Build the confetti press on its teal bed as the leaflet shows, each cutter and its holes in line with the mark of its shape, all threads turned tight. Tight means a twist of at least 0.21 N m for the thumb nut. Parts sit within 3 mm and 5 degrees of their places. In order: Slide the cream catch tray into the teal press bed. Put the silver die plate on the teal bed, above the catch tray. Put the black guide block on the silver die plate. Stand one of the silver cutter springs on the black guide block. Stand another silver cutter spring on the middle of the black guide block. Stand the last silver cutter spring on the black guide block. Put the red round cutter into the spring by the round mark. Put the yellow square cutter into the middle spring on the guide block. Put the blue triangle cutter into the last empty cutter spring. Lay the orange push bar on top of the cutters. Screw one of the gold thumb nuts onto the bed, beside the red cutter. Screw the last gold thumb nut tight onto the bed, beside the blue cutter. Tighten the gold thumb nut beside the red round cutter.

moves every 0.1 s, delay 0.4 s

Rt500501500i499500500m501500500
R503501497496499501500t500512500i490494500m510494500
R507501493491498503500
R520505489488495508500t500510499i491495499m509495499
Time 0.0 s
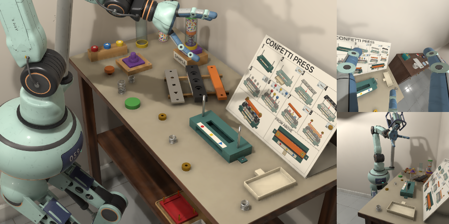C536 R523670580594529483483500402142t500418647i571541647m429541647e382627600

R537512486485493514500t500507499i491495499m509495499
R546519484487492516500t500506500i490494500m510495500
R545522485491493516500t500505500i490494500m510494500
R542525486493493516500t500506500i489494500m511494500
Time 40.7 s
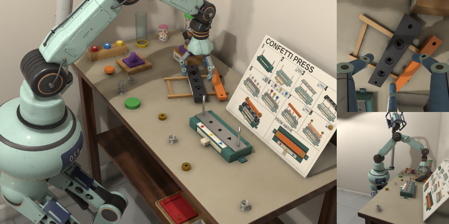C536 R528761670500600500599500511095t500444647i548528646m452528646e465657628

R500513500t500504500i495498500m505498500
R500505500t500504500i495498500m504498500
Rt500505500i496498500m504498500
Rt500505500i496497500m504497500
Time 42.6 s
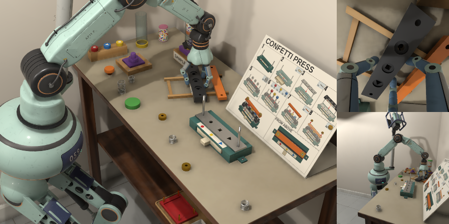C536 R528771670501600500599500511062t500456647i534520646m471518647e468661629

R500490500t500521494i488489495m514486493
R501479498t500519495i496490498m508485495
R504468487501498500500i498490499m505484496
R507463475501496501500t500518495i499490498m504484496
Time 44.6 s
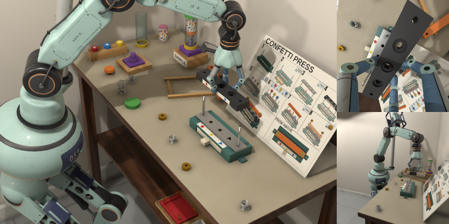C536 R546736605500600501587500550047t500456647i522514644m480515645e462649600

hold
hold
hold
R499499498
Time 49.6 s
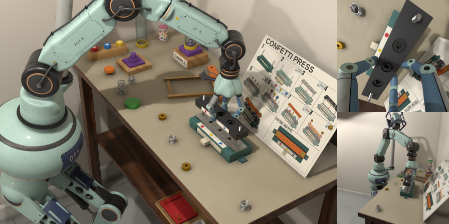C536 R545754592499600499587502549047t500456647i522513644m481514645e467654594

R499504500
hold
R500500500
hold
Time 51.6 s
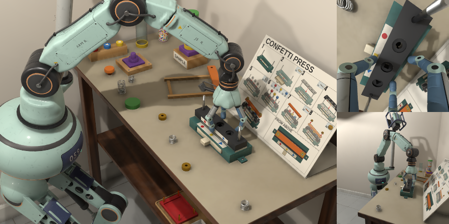C536 R544763592499600500587501549077t500453647i540523647m460524646e470657594

hold
hold
hold
R497491500500503498500t500512501i490494500m510494501
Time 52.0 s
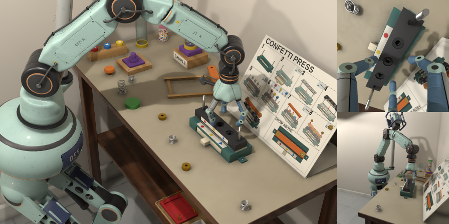C536 R544757592499600500587501549077t500454647i540523647m460524646e468655594

R491482501501507495500
R480481502504513490500t500507500i494496500m507497500
R469484504506519485500t500508498i489493497m511494497
R459488506506525488500t500502500i497498500m503498500
R453493507506529493500t500507499i492495498m508495498
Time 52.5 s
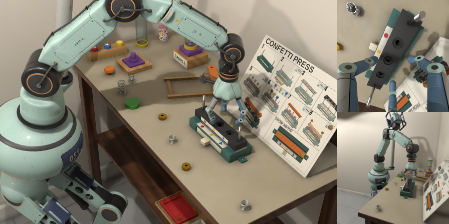C536 R544754592500600500588500547071t500457646i538522647m461522647e466653594

R453498509507528491500t500498501i502502501m498501501
R457501510507525486500i503502501
R465502509507518484500
R472502508506513484500t500499500
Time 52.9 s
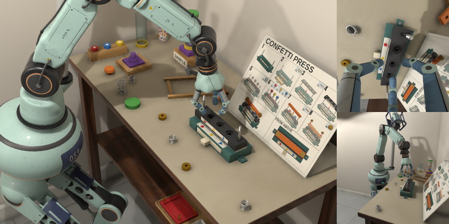C536 R532747594518598504596481521046t500468646i526515646m473516646e448639594

R478502506504509489500
R483502505503506494500
R491501503502503497500
hold
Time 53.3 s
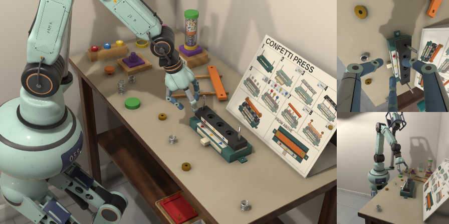C536 R514747599539592504591462483050t500467647i528516647m472516647e427630595

R500500501
hold
hold
B500500505
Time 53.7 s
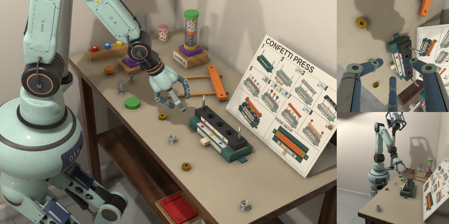C536 R507748600550586504584453472050t500467647i529517647m471516647e420628595

B500500515
B500500526
B500500535
B500500545
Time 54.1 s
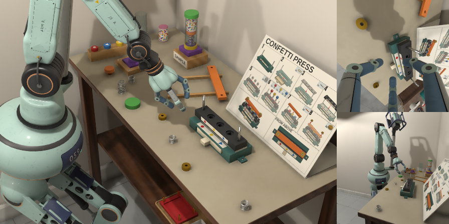C536 R507748601550586504584453472050t500467647i529517647m471516647e419628595

B500500553
B500500560
B500500567
B500500573
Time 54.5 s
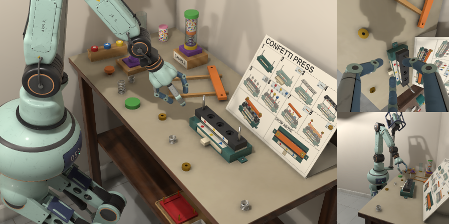C536 R507748610549586509586453480050t500467647i529517647m471516647e420628596

B500500576
B500500579
B500500578
B500500577
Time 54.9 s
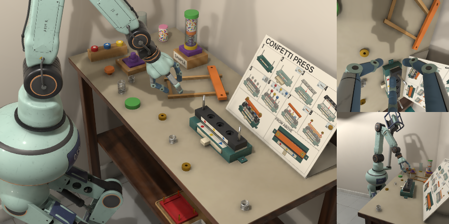C536 R503748628547586518588453496050t500467647i529517647m471516647e420628598

B500500576
B500500572
B500500569
B500500562
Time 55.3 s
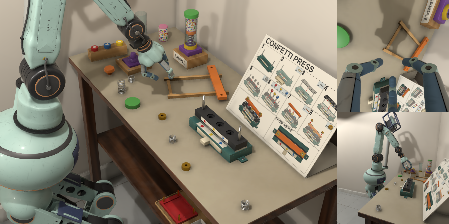C536 R493748649541586528586453518050t500467647i529517647m471516647e420628601

B500500554
B500500546
B500500538
B500500528
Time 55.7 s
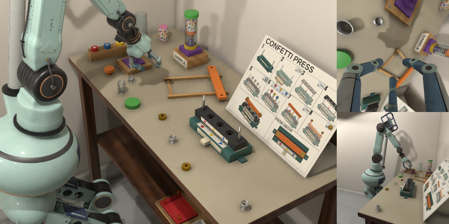C536 R480748666534586537581453536050t500467647i529517647m471516647e419628603

B500500516
B500500507
hold
hold
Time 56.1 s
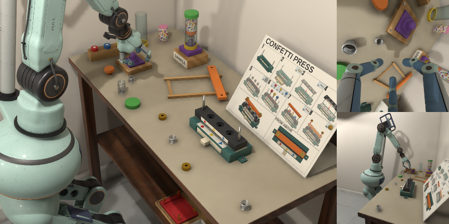C536 R471748675529586541576453545050t500467647i529517647m471516647e418628604

R498509503502501500500
R495518507504502501500
R493525509501504505500
R492525508495505510500
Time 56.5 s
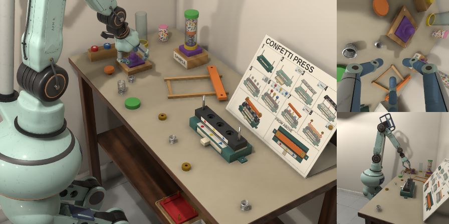C536 R469748677528586542574453548050t500467647i529517647m471516647e418628605

R493519506487503514500
R495511504481501516500
R497507503479501515500
R498506503480501511500
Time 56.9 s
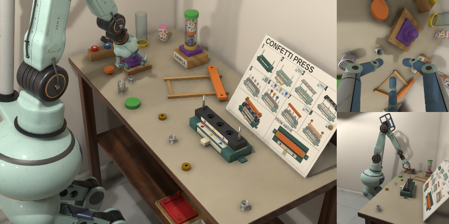C536 R466756679526587541579456544050t500467647i529517647m471516647e422630610

R498507502483501507500
R497506501487501504500
R498504500493500502500
R499501500498500501500
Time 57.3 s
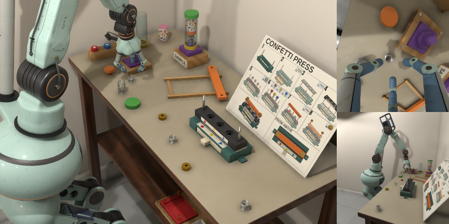C536 R464761680506599516586487549050t500467647i529517647m471516647e429634620

R500500500
hold
hold
hold
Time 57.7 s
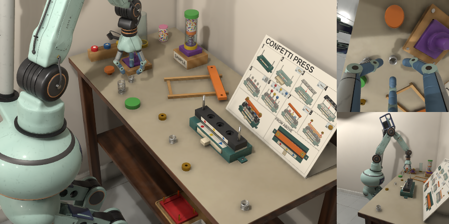C536 R463763680500600500587500549050t500467647i529517647m471516647e433638628

R500510500t500505500i495497500m505498500
R500519501
R500522501t500505500i495497500m505497500
R500519500t500505500i495497500m504497500
R500513500t500505500i495497500m504497500
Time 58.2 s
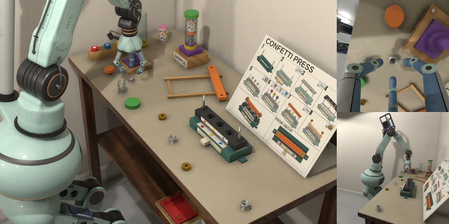C536 R463764680500600500587500549050t500467647i529517647m471516647e433638628

R500506500t500505500i495497500m505497500
Rt500505500i495497500m505497500
Rt500505500i495497500m505497500
Rt500505500i495497500m505497500
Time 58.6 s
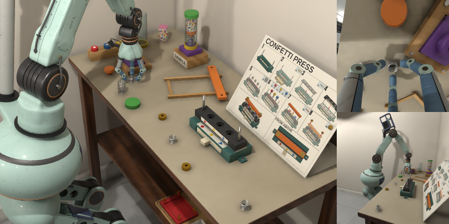C536 R463772681500600500587500549036t500474647i522513647m477513647e436642633

Rt500505500i495497500m505497500
Rt500501499i497498499m502499499
Rt500504497i493496496m506496496
Rt500508496i489494494m510494494
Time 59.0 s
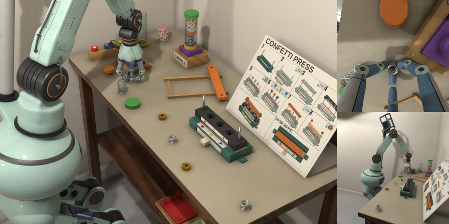C536 R463773681500600500587500549023t500481647i516510647m483510647e437643634

Rt500509496i489493493m512494494
hold
hold
R500490499i490494495
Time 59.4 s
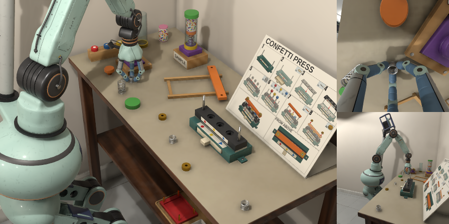C536 R463773681500600500587500549020t500481646i515509647m484509647e437643634

R503478497
R515469489
R529465480
R538467472
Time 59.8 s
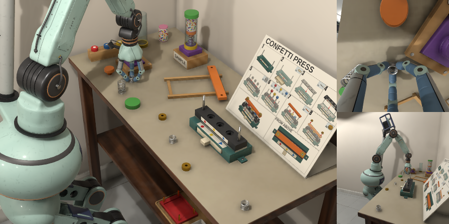C536 R463773681500600500587500549019t500482646i514508646m484508646e437643634

R543472466500499500500
R544476463
R545477461
R545479459
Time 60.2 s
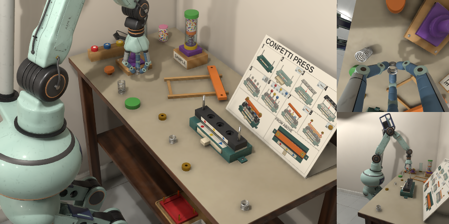C536 R470761676500600500587500549019t500482646i515508646m484509646e434637625

R543481459
R543482457
R544483455499499499500
R543485454
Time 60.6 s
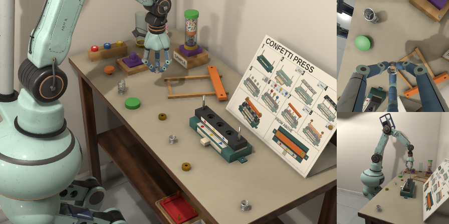C536 R491748657500600501587500550019t500482646i515508646m484509646e434635616

R541487453
R540491451
R539495450
R535506450499499500500
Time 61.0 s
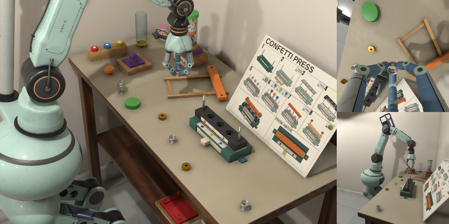C536 R509740638500600501586500551019t500482646i515508646m484509646e438635611

R531518453
R522532465
R511540479
R504536490
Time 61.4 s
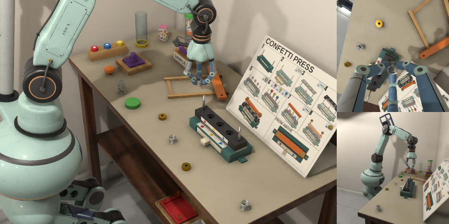C536 R526737616500600500586500551019t500482646i515508646m484509646e446638607

R501526497500500499500
R500514500
hold
hold
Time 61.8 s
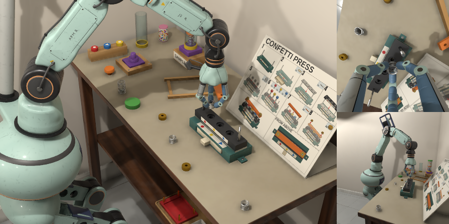C536 R534751602499600500586501551019t500482646i515508646m484509646e458645603

hold
hold
R500501500
R500502501
R499504501
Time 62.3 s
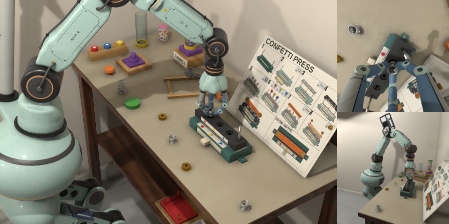C536 R534756602500600500586500552019t500482646i515508646m484509646e460647602

R499504500
R500504500
R501504500
R500504500
R500503500
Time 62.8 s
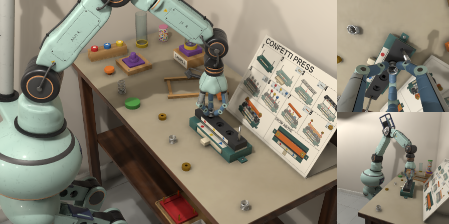C536 R534757602500600500586500552019t500482646i515508646m484509646e461648603

R500501500
hold
Rm510493495
Rt500506497i492495496m508495496
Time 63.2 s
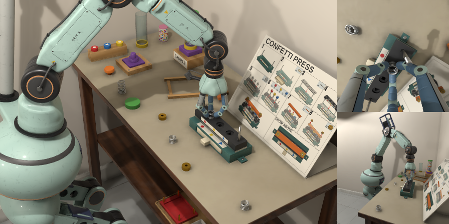C536 R534758602500600500586500552019t500482646i515508646m484509646e461648603

Rt500502499i497498499m503498499
Rt500499500i501501500m499501500
Rt500497500i503502500m497502500
Rt500495500i504502500m496503500
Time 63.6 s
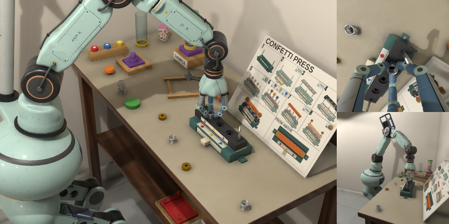C536 R534759602500600500586500552019t500482646i515508646m484508646e462648603

Rt500486500i513508500m488508500
Rt500489500i512507500m490507500
Rt500493500i508505500
hold
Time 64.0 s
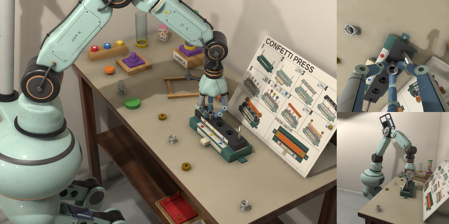C536 R534759602500600500586500552024t500479646i517510647m482510646e462648603

Rm499500500
hold
R500499500
hold
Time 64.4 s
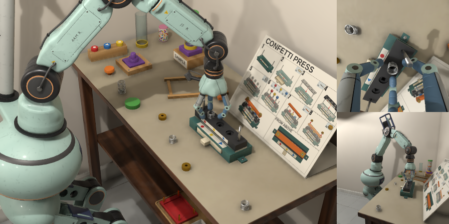C536 R534759602500600500586500552050t500467646i528516647m472517646e462648603

R500497500
R500493500
R500484500
R499476498499500499500
R493472490496500493500
R484473481493500486500
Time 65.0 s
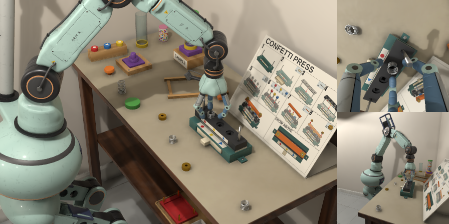C536 R534758602500600500586500552050t500467646i528517647m472516647e461648603

R471489477494501484500
R462506476496501486500
R457522481498501495500
R455530486499501506500
